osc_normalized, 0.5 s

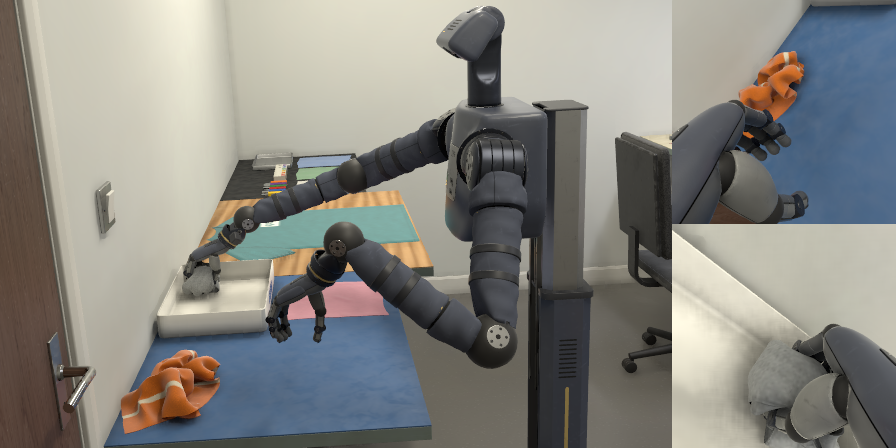R 755 -364 30, 17 0 -99, 98 1 17, 24, tips 15 27 124, 21 66 126, 4 65 125, -13 60 122, -28 61 109. L 456 285 144, 0 0 -100, -91 41 0, 48, tips 15 -15 124, 21 -78 125, 4 -79 125, -13 -79 122, -27 -81 109. Base. Camera 372 1731 748, 0 -97 -26, -100 1 -6

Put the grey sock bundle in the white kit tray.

[-0.001, 0.001, -0.002, 0.000, 0.000, 0.000, -0.82, -0.002, -0.210, -0.002, 0.000, 0.205, -0.001, -0.001, 0.200, 0.003, -0.001, 0.252, -0.001, -0.003, 0.215, -0.017, 0.000, 0.000, 0.000, 0.000, 0.000, 0.000, -0.01, 0.000, 0.000, 0.000, 0.000, 0.000, 0.000, 0.000, 0.000, 0.000, 0.000, 0.000, 0.000, 0.000, 0.000, 0.000, 0.000, 0.000, 0.000]
